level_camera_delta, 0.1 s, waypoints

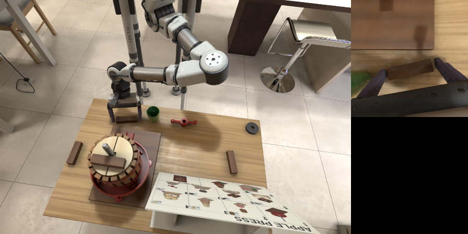R -191 744 417, 3 91 -41, -100 -1 -9, 110. Base. Camera 1504, 4 86 50, 100 -4 0

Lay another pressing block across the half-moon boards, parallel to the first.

R500500500499500499460 B500499500
